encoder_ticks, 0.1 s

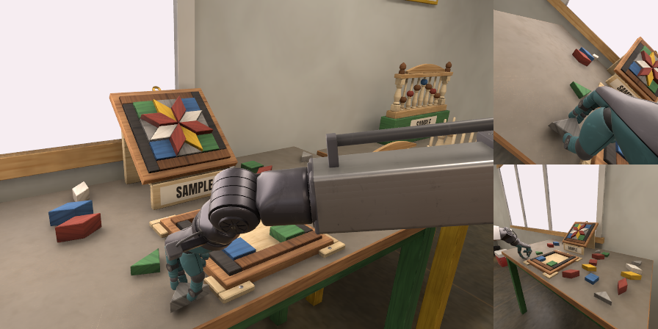R joints -57 78 187 -30 -53 55, 506 597 868, 0 0 -100, 96 27 0, 26, tips 16 24 122, 24 64 123, 6 65 123, -8 29 69, -16 31 59. Torso joints 703. Base. Camera -7 728 1281, 85 -39 -34, -40 -91 5
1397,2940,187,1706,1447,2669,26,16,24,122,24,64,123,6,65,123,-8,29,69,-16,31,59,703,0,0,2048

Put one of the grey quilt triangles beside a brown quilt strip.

1403,2959,179,1714,1432,2653,11,17,38,118,23,57,122,6,58,120,-8,28,66,-16,31,58,703,0,0,2048
